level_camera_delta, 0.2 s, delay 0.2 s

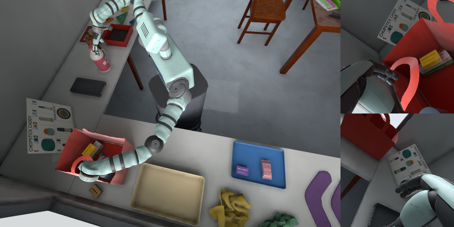R -528 800 864, 0 100 0, -53 0 -85, 73, tips 13 -4 105, 18 82 106, 4 82 105. L -478 874 100, 0 100 0, 98 0 -20, 71, tips 13 2 104, 18 -81 105, 3 -81 105. Base. Camera 1183, -7 91 42, 100 7 0

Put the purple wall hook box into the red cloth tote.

R500500499500500500499t500500500i500500500m500500500 L500500499500500500501t500500500i500500500m500500500 B464501630
